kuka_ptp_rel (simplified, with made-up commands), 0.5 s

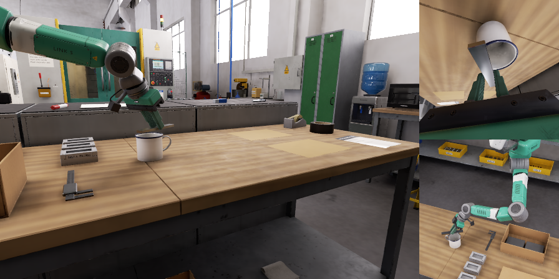R joints -41 69 115 114 -34 -55 -53, 443 -215 114, 42 -35 -84, 64 77 0, 22. Torso joints 320. Base. Camera -351 -253 235, 96 -16 -21, -16 -99 0

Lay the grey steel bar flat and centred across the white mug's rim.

PTP_REL {A1 -1.77, A2 -1.03, A3 1.74, A4 -1.47, A5 1.12, A6 2.24, A7 1.39}
GRIP(0.0)
